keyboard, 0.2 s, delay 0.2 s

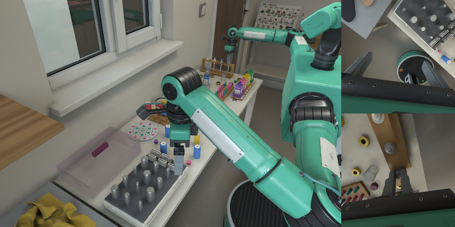R 409 672 1629, 0 100 -1, 64 1 76, 11. L 21 468 490, -2 100 -1, 3 1 100, 110. Base. Camera 783, 0 56 83, 100 0 0

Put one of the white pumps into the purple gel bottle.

R> r43 s6 x3
